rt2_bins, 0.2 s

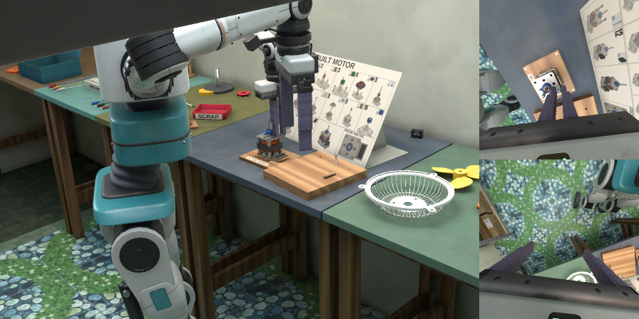R 330 -386 318, 0 0 -100, 0 100 0, 128. L 425 214 92, 0 0 -100, 97 25 0, 13. Base. Camera 46 -1541 771, 13 91 -39, 98 -17 -6

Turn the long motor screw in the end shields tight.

0 128 128 128 128 128 128 0 127 128 128 128 128 120 255 128 128 128
